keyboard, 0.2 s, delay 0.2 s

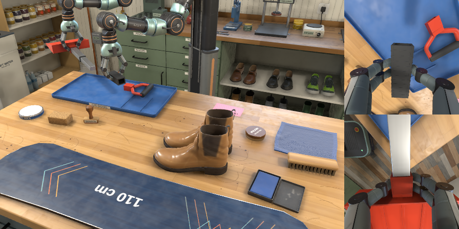R -541 502 1556, -4 100 1, -84 -2 -54, 31, tips 0 -24 144, 12 24 146, -12 24 146. L -253 517 1205, 6 100 -7, 84 -1 54, 29, tips 0 23 144, 12 -23 146, -12 -23 146. Base. Camera 1550, 0 51 86, 100 0 0

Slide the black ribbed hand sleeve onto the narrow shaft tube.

R> a1 w1 x15 L> a24 r7 w15 k1 q2 x15
